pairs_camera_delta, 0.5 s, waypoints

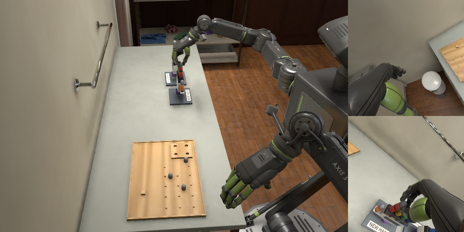R 36 -262 1522, 0 78 62, -100 5 -7, 6, tips 14 37 124, 25 61 125, 5 55 123, -10 43 56, -22 42 51. L 180 185 761, 1 79 61, 96 -18 21, 96, tips 15 12 123, 21 -106 124, 4 -106 125, -13 -107 122, -28 -104 102. Base. Camera 949, -1 -79 -61

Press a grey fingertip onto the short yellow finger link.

R: position x=+0 y=-2 z=-1 rotation rx=+0.0 ry=+0.4 rz=-0.3 grip=-6 thumb thumb_x=+3 thumb_y=+19 thumb_z=-7 index index_x=-3 index_y=-10 index_z=-3 middle middle_x=+0 middle_y=-7 middle_z=-3 ring ring_x=+0 ring_y=+0 ring_z=+0 little little_x=+0 little_y=+0 little_z=+0 | L: position x=-1 y=+0 z=+0 | base forward=+0 left=+0 turn_left=+0.0
